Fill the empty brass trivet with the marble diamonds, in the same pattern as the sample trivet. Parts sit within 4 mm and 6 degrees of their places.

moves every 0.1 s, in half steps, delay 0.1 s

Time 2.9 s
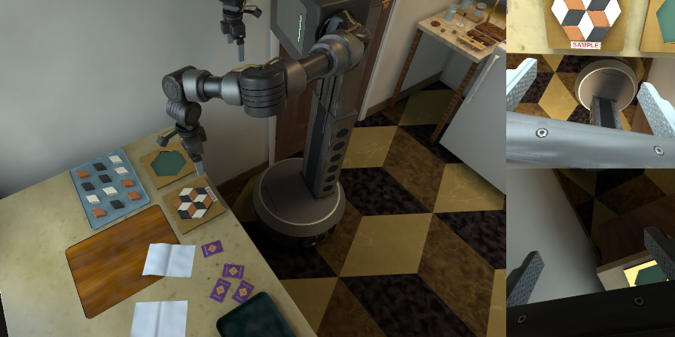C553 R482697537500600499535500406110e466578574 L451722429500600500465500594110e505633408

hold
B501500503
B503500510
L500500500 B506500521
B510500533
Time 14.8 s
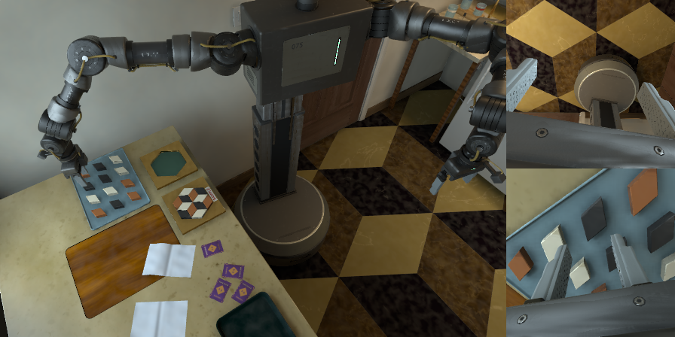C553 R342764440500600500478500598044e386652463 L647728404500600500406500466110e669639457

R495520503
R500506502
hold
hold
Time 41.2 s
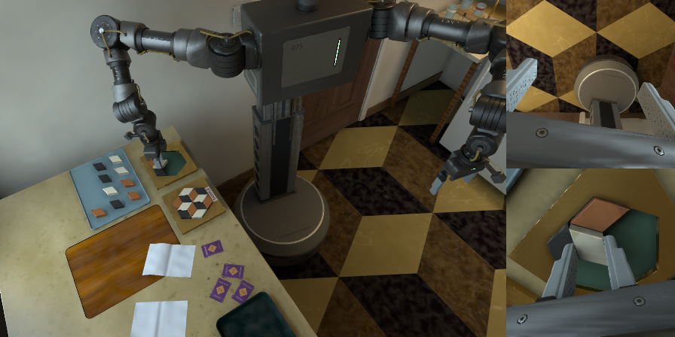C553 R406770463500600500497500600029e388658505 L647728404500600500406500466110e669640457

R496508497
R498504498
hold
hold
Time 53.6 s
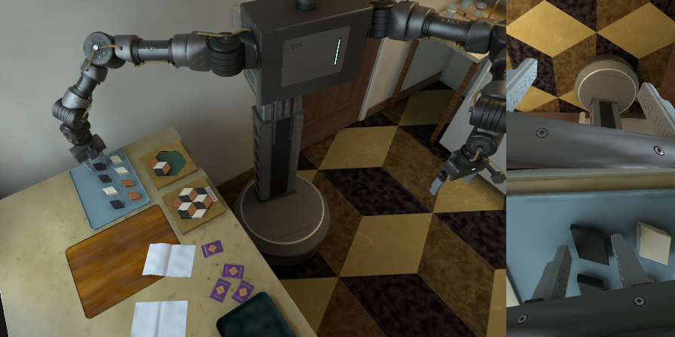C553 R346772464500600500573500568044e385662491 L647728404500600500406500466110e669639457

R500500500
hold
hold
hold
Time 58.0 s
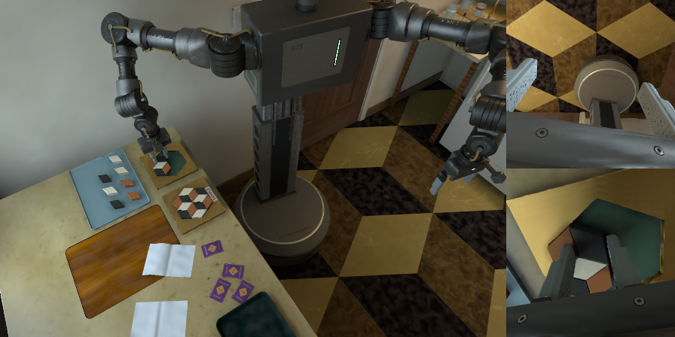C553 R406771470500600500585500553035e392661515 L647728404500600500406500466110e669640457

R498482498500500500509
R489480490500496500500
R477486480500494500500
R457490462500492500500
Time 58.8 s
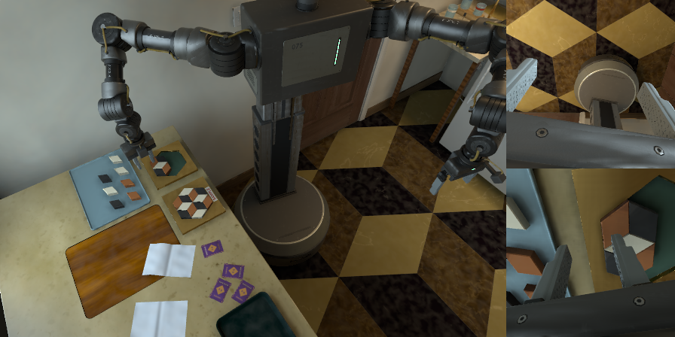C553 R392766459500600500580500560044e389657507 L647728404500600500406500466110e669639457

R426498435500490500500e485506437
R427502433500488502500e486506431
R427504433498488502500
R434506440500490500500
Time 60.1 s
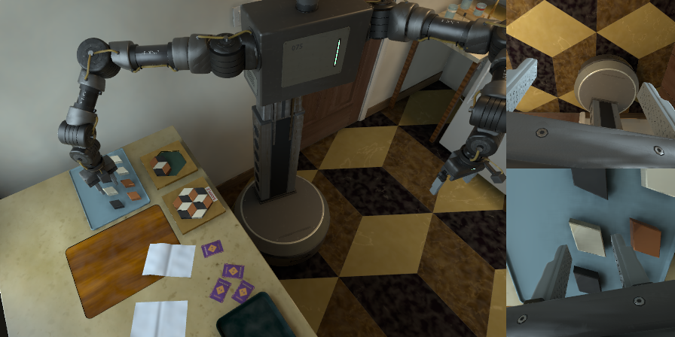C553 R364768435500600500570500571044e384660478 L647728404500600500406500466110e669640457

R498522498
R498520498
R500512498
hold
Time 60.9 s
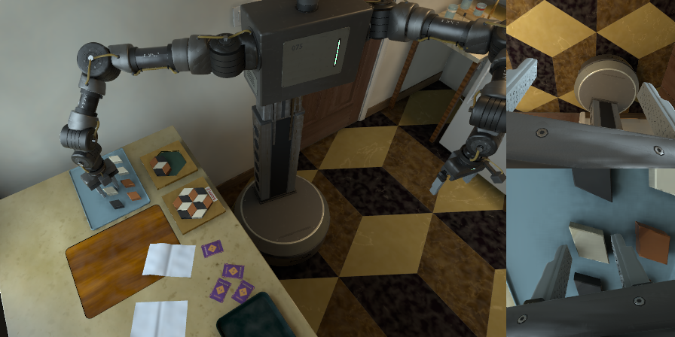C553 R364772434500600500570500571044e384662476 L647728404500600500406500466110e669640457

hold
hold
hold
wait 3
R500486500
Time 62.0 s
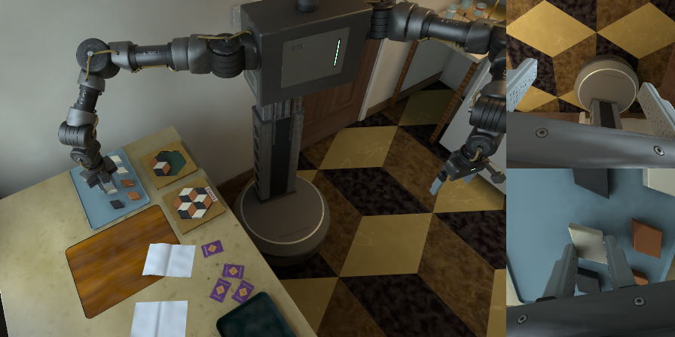C553 R365768435500600500568500573029e384659478 L647728404500600500406500466110e669640457

R576492531498466500500e502486545
R592496537500466500500e502488541 Le500498500
R598492538500466498500e505488537
R601492541500464498500e504488529
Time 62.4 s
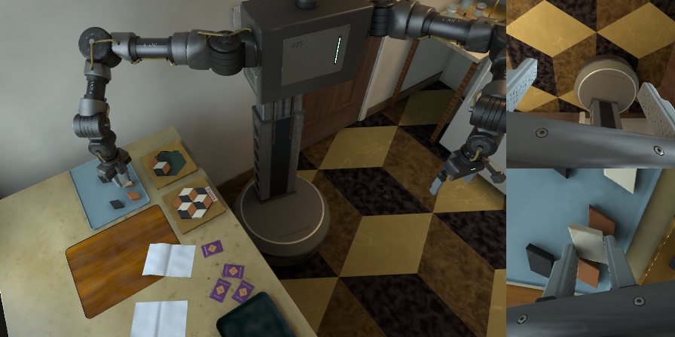C553 R380766440499600500550501587029e385656487 L647728404500600500406500466110e669639457

R601494541500464500500e503492521
R601498541500466500500e502498514
R601502541500464498500e500504502
R592502535500464498500e497508493
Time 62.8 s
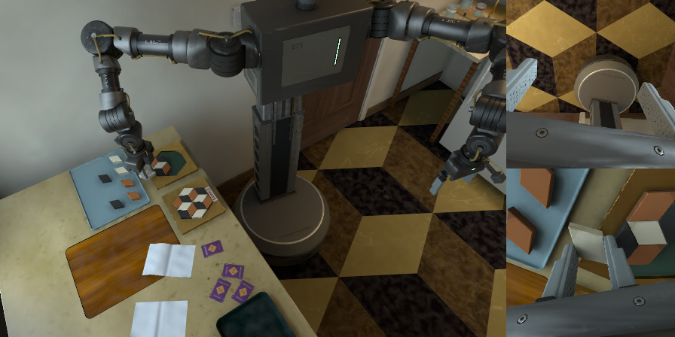C553 R401765448499600500526501597029e386655492 L647728404500600500406500466110e669639457

R582506532500466498500e497512490
R561508523500472498500e498514488
R542508516500476500500e498512486
R521506507500486500500e497508490
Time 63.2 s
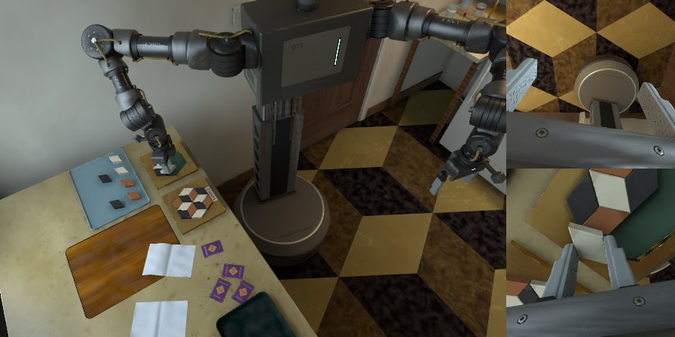C553 R418766455500600500503500600029e385657491 L647728404500600500406500466110e669639457

Re501504496
R500500502
hold
hold
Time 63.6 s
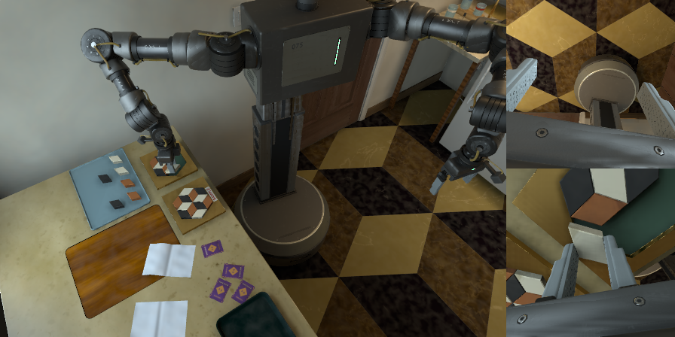C553 R420767456500600500496500600029e385658490 L647728404500600500406500466110e669639457

R500508500
R500516502
R498518500
R496516499
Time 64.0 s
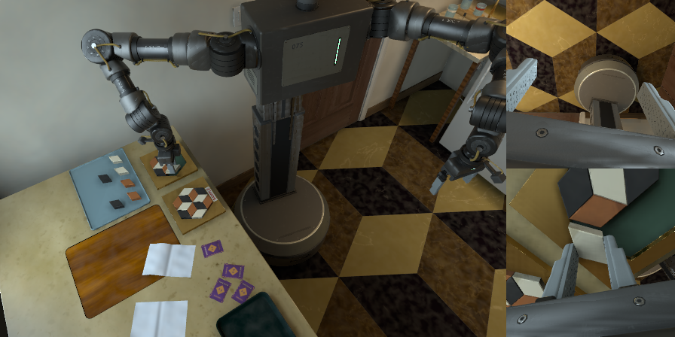C553 R420769456500600500497500600029e385659489 L647728404500600500406500466110e669639457

R498516500
R500514498
R500508498
hold
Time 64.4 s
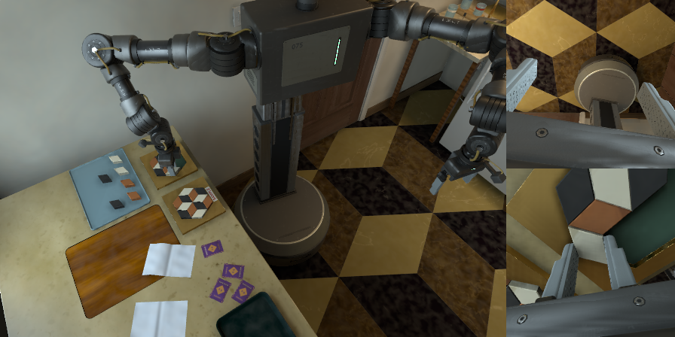C553 R420772456500600500497500600029e385661488 L647728404500600500406500466110e669639457

hold
hold
R502500502500500500510
R502500500500500500506
R500500500
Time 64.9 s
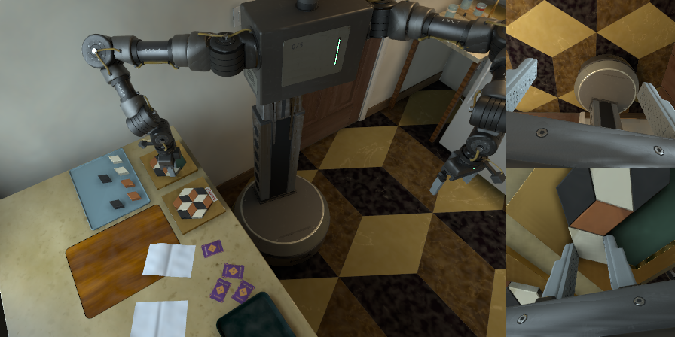C553 R420772456500600500497500600030e385661488 L647728404500600500406500466110e669639457

hold
R500494500500500500505
R500484500
R492480503500500500506
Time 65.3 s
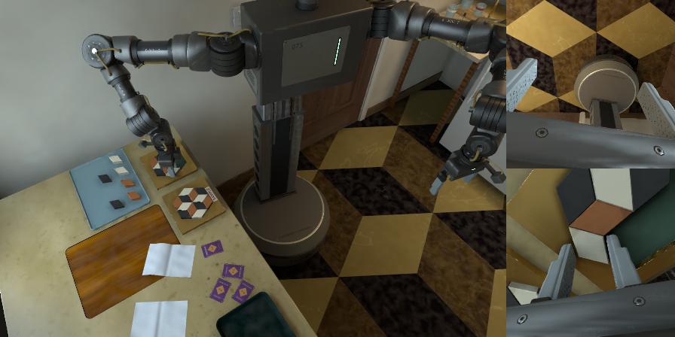C553 R420772455500600500497500600037e385661488 L647728404500600500406500466110e669639457

R475482508500498500500
R450486513e507482551
R426490520500496500500e511482564
R407492525500496500500
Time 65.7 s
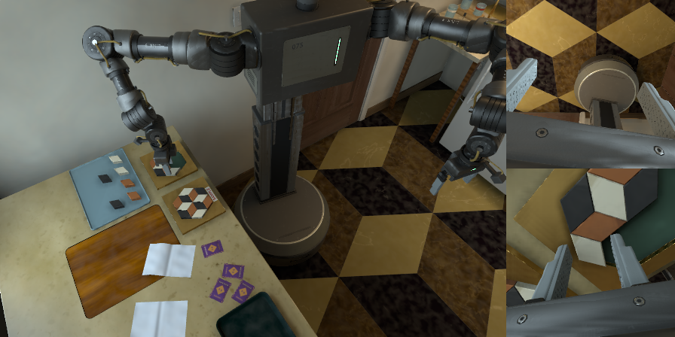C553 R415768457500600500496500600043e386657494 L647728404500600500406500466110e669639457

R397492528500494500500
R393494527
R391496527500496502500
R389498529500496502500e507494521
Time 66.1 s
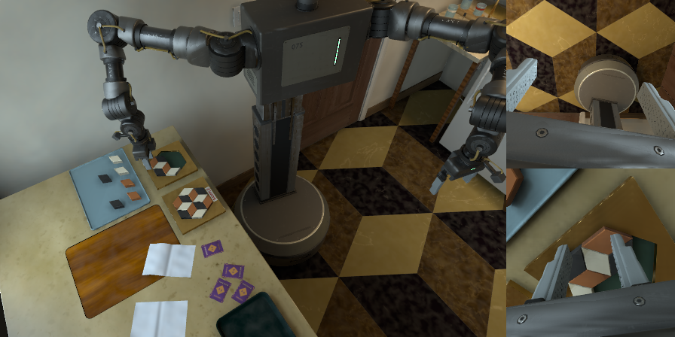C553 R392766463500600500492500600043e389651505 L647728404500600500406500466110e669639457

R391500529500494500500
R395504527
R406506525500496502500
R422508519500496502500
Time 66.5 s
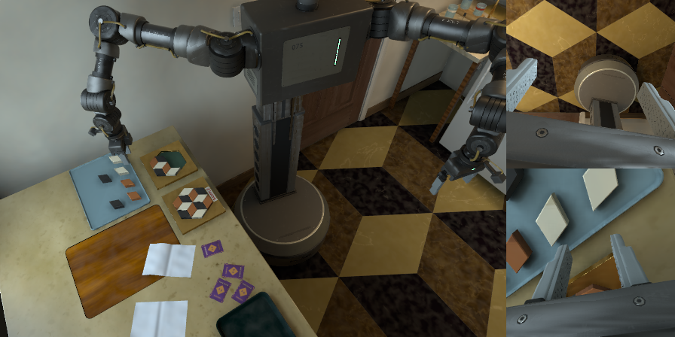C553 R372767469501600500489500599043e389651506 L647728404500600500406500466110e669639457

R445508514500496502500
R466506509
hold
R498500502500500500500
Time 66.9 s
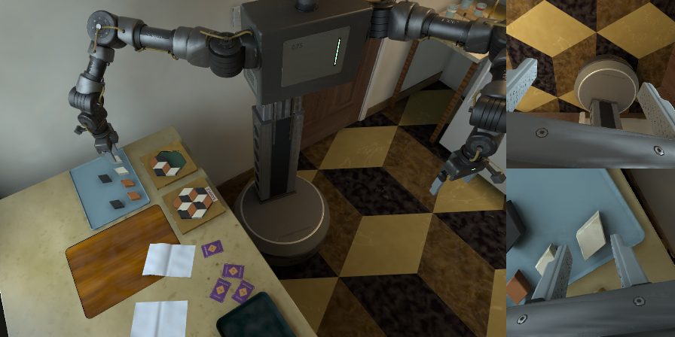C553 R360768472500600500486500599043e388652503 L647728404500600500406500466110e669639457

hold
hold
R504512499500496500500
R506524501500494500500
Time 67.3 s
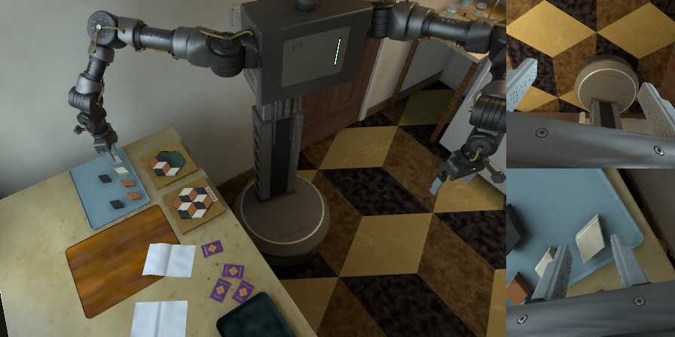C553 R359768472500600500486500599043e388653503 L647728404500600500406500466110e669639457

R506522501500494500500
R502512500
hold
hold
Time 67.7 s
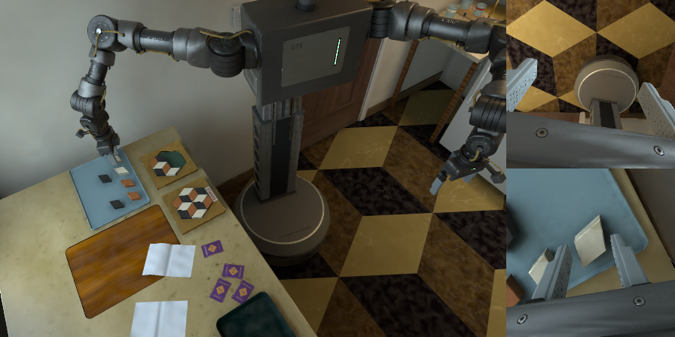C553 R360772472500600500483500599043e388655502 L647728404500600500406500466110e669639457

R500500502
R500500502500500500475
hold
R500500500
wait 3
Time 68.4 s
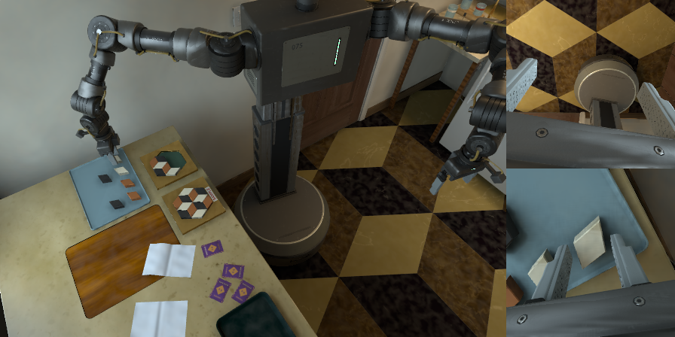C553 R360772473500600500483500599043e388655502 L647728404500600500406500466110e669639457

hold
hold
hold
hold
R500486500
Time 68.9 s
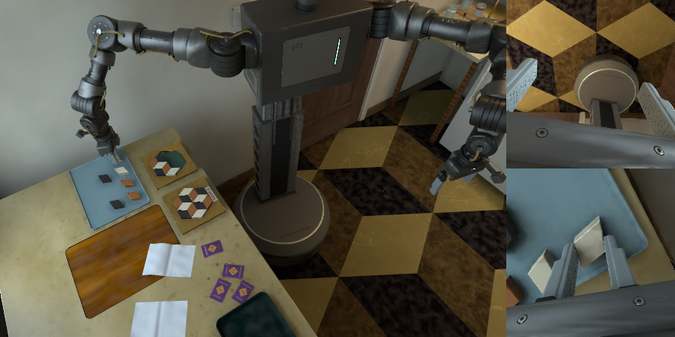C553 R360772473500600500483500599029e388655502 L647728404500600500406500466110e669639457

R502472500
R514468502500488500500
R530472504500476500500
R549482507500468500500e509476523
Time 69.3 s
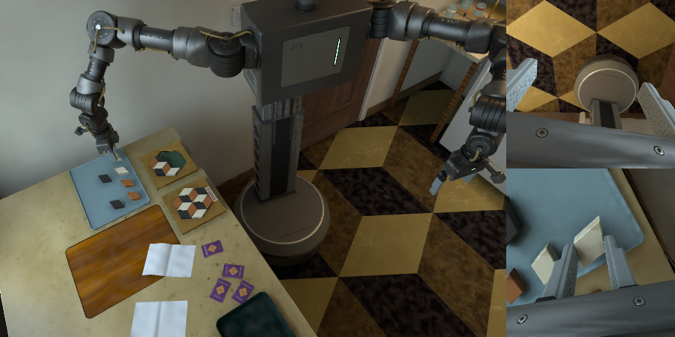C553 R361768473500600500480500598029e388651503 L647728404500600500406500466110e669639457

R563492511500464500500e510480528
R575494513498460500500
R579492513500460500500
R583492512500460500500
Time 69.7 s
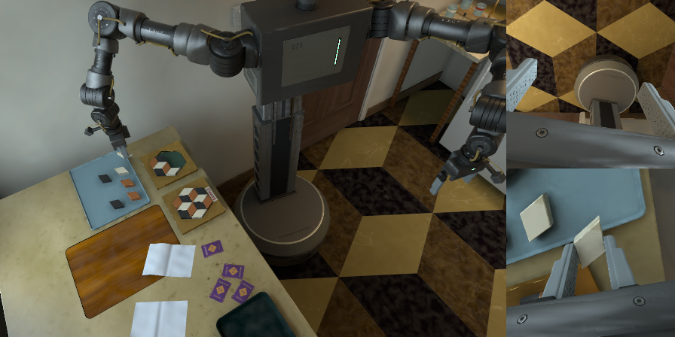C553 R375765475500600500453500588029e391645509 L647728404500600500406500466110e669639457

R583496512500460498500
R583498514500460498500e507492519
R581500514500460498500
R575504511498460500500
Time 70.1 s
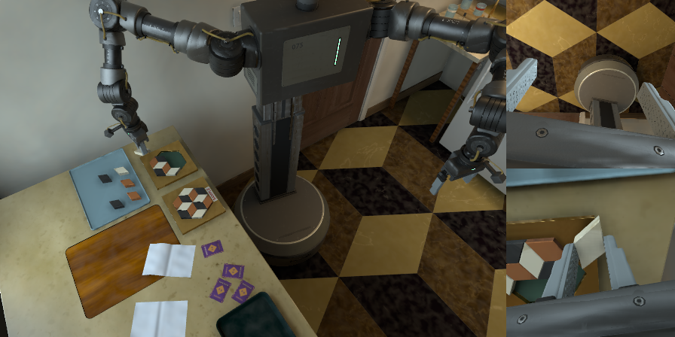C553 R390764477500600500432500573029e392643511 L647728404500600500406500466110e669639457

R565506511500462500500
R549508509500468500500
R534508505500476498500
R518506501500486498500
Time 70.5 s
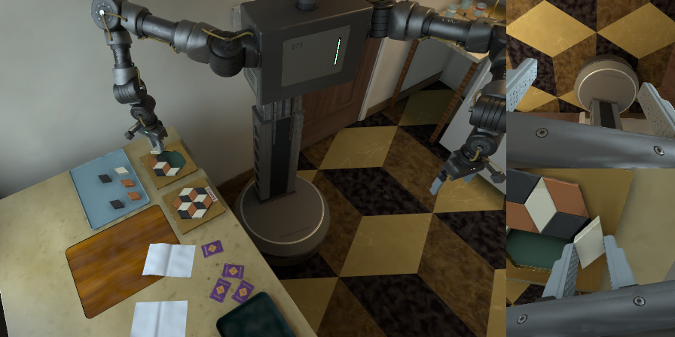C553 R404766479499600500415500553029e392644512 L647728404500600500406500466110e669639457

hold
hold
hold
R500508502
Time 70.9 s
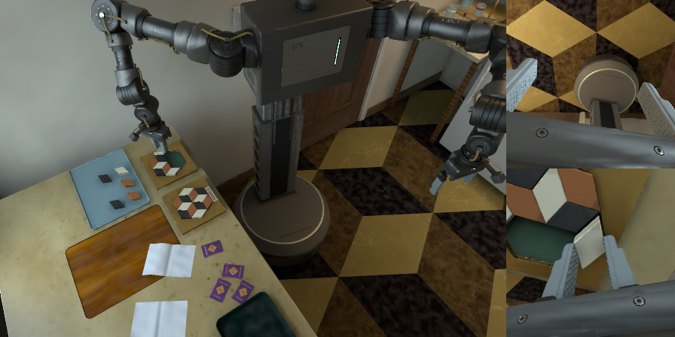C553 R406766479500600500412500547029e392645512 L647728404500600500406500466110e669639457

R499518504
R498520502
R498516498
R499514496
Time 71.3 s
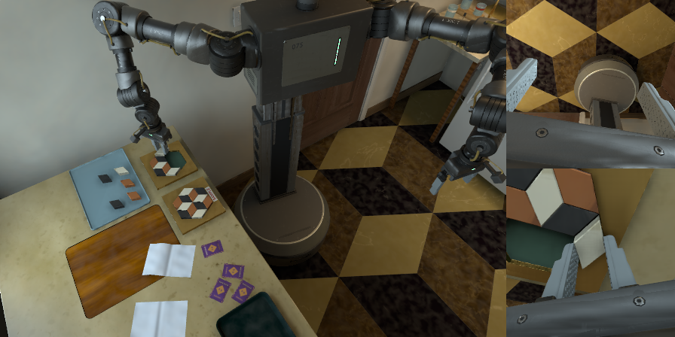C553 R406770479500600500412500547029e392648512 L647728404500600500406500466110e669639457

R498514498
R498510500
hold
hold
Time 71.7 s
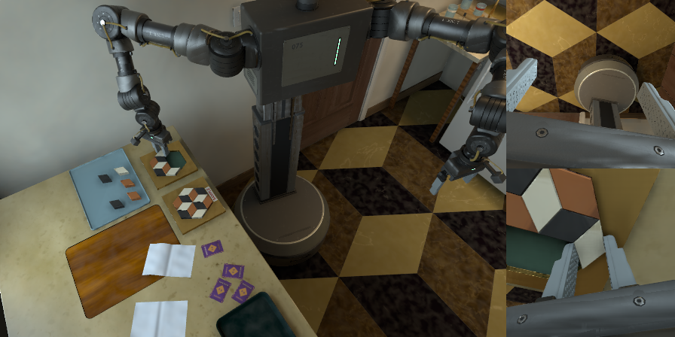C553 R406772479500600500412500547029e391650511 L647728404500600500406500466110e669639457

R500500500500500500510
R500500500500500500506
hold
hold
R500498500
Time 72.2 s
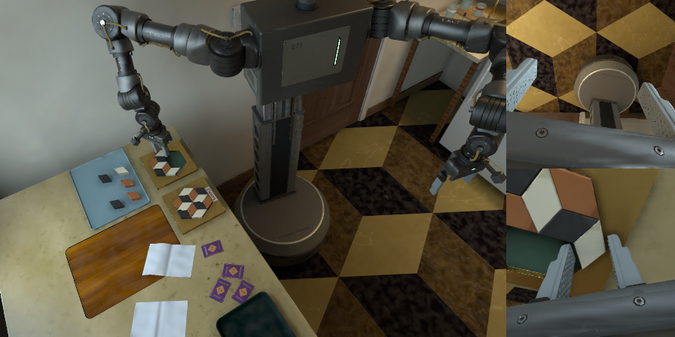C553 R406772479500600500412500547035e391650511 L647728404500600500406500466110e669639457

R500488500500500500505
R498480498500502500509
R496480487500512500500e500484498
R490486470500524500500e496496487
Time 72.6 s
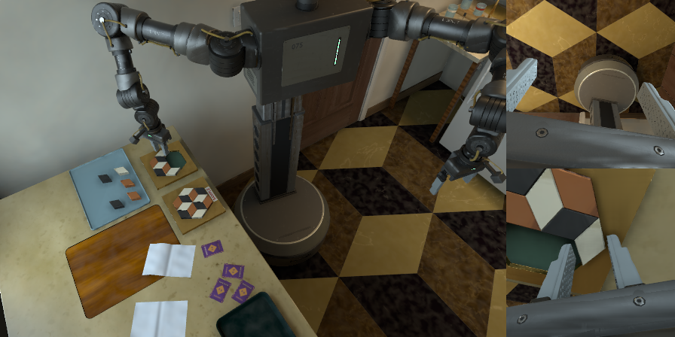C553 R405769478500600500413500549043e391648511 L647728404500600500406500466110e669639457

R481490449500532500500e487498462
R473490432500536500500e482498441
R469492419500538500500e481502433
R468494411500540500500e483510433
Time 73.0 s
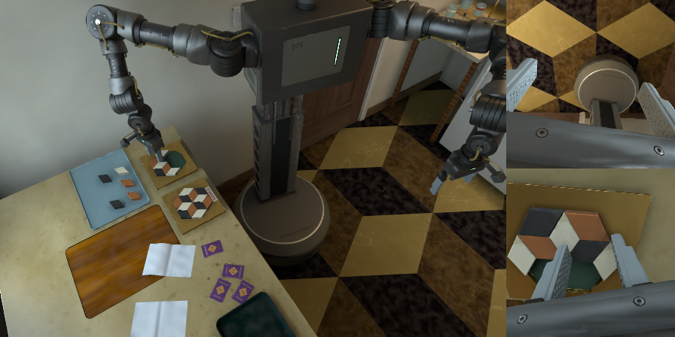C553 R401767467500600500426501567044e389647504 L647728404500600500406500466110e669639457

R469496409500540500500e486516431
R468496411500540500500e489518438
R468498413500538502500e491520438
R468502411500540502500
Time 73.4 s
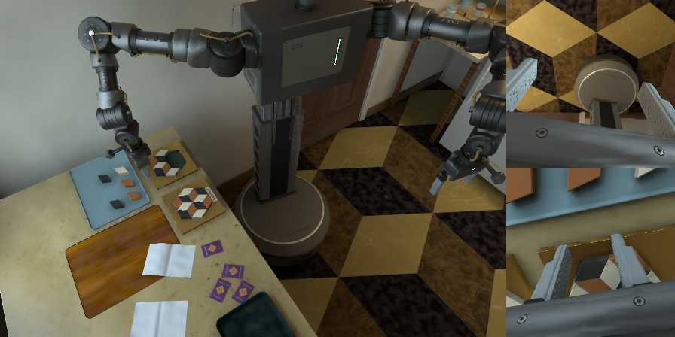C553 R394766449501600500448501586044e386650491 L647728404500600500406500466110e669639457

R469506417500540500500
R472506427502538500500
R479506447500532500500
R487508464500526500500
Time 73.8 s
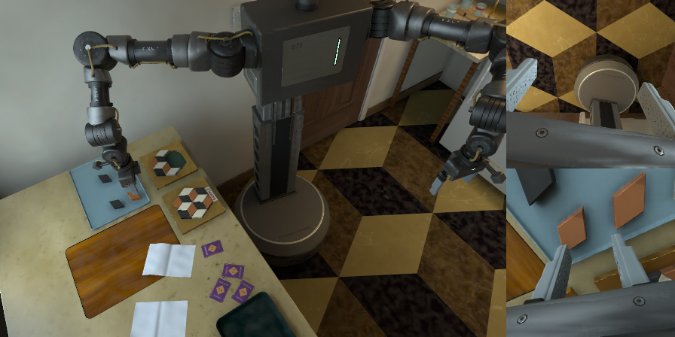C553 R387768431500600500476500597044e384655475 L647728404500600500406500466110e669639457

R494506483
R499502496500504502500
hold
hold
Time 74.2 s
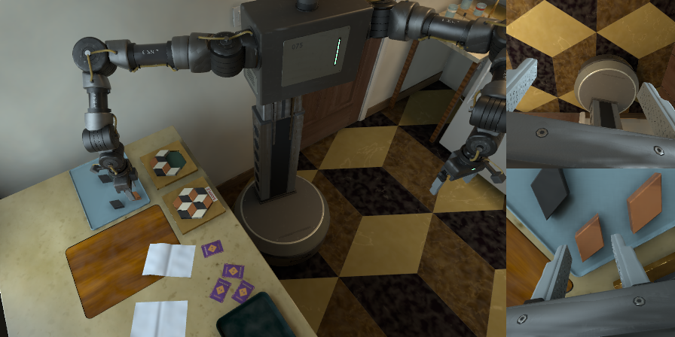C553 R387768429500600500482500598044e384655473 L647728404500600500406500466110e669639457

hold
R500512498500502500500
R500524498
R501522496
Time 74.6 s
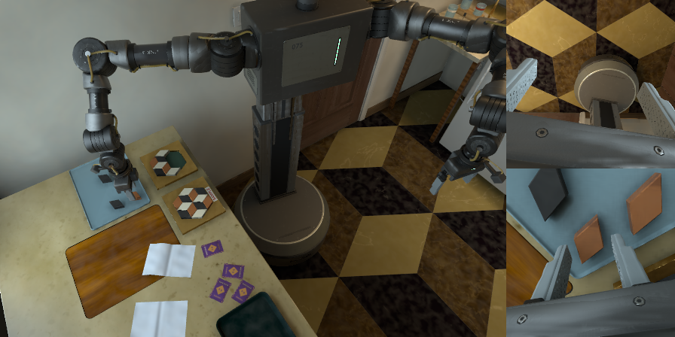C553 R387770429500600500483500599044e384656473 L647728404500600500406500466110e669639457

R500512498
hold
hold
hold
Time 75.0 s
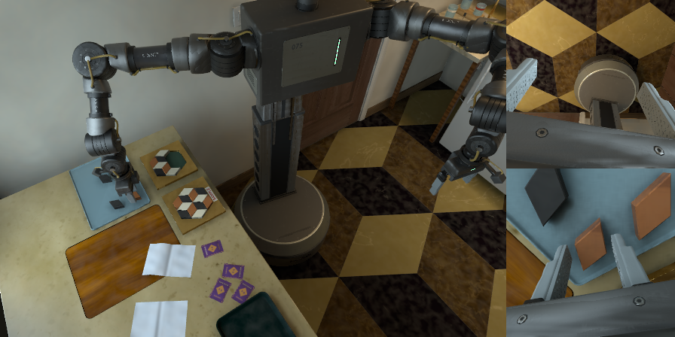C553 R387772429500600500483500599044e385657470 L647728404500600500406500466110e669639457

R500500500500500500474
hold
hold
hold
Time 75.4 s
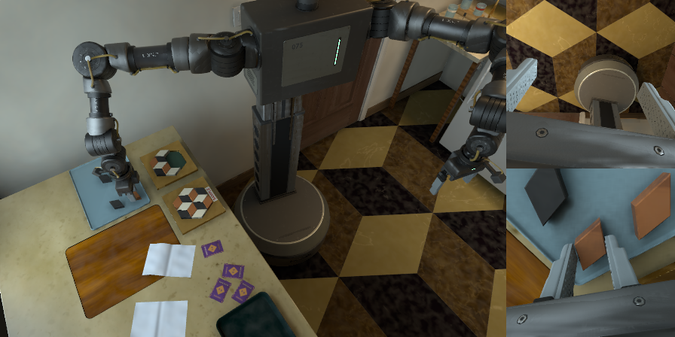C553 R387772429500600500483500599030e385657470 L647728404500600500406500466110e669639457

hold
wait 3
R500486500e498500516
R502472502500502500500
R507468511500512500500
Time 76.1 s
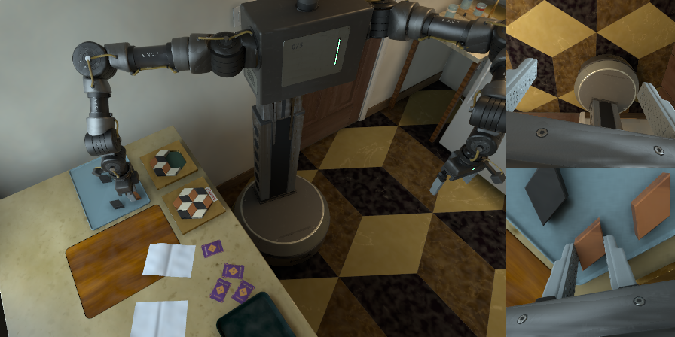C553 R387772429500600500483500599029e384657471 L647728404500600500406500466110e669639457

R511472524500524500500
R519482535500532500500
R526492546500536500500
R531496555500540500500
